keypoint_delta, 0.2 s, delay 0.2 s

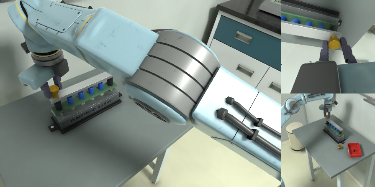R -199 378 402, 0 100 0, -40 0 -92, 29. Camera 527, 6 69 72, 100 -8 0

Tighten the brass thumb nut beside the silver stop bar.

R501500499511500508490500492
